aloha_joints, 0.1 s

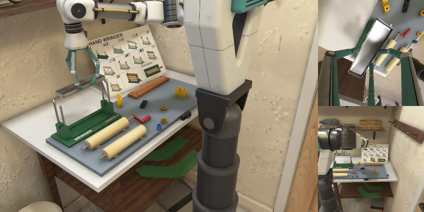R joints 67 17 -72 91 68 -101 -112, 590 7 220, 0 0 -100, -100 -1 0, 61, tips 0 -45 199, 27 18 198, -27 18 198. Torso joints 507. Base. Camera -306 624 706, 56 -67 -49, -77 -63 -3
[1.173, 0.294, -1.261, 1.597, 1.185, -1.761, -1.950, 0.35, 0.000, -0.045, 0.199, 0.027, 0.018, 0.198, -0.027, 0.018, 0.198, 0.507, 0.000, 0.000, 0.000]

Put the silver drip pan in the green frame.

[1.120, 0.282, -1.303, 1.551, 1.127, -1.684, -1.972, 0.26, 0.000, -0.022, 0.196, 0.025, 0.002, 0.196, -0.025, 0.002, 0.196, 0.507, 0.000, 0.000, 0.000]
